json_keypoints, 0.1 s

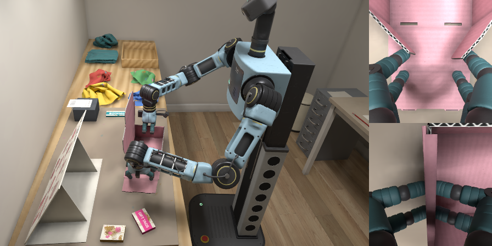R 467 -65 842, 0 1 -100, 5 100 1, 2, tips 19 -9 107, 19 9 107, -19 9 107, -19 -9 107. L 482 215 847, -2 -47 -88, -100 5 0, 68, tips 18 49 134, 19 -35 132, -19 -41 135, -19 42 136. Base. Camera 403 1037 1669, -8 -82 -57, -100 4 8
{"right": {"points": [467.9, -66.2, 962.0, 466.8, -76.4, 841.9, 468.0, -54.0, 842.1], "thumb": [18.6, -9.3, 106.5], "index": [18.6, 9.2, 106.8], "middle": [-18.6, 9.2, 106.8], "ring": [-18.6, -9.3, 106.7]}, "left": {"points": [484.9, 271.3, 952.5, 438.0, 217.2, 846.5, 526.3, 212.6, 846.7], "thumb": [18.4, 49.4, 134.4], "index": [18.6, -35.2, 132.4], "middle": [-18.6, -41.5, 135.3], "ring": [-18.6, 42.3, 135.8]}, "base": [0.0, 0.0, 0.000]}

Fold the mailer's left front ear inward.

{"right": {"points": [469.6, -66.4, 954.4, 467.8, -75.6, 834.3, 468.8, -55.6, 834.5], "thumb": [18.6, 1.7, 98.3], "index": [18.6, -8.7, 90.4], "middle": [-18.6, -7.7, 91.9], "ring": [-18.6, 8.2, 91.2]}, "left": {"points": [484.5, 255.8, 959.2, 468.8, 208.7, 849.1, 496.3, 207.2, 849.3], "thumb": [18.4, 22.4, 131.8], "index": [18.6, 0.4, 121.0], "middle": [-18.6, -2.4, 126.0], "ring": [-18.6, 3.3, 127.0]}}
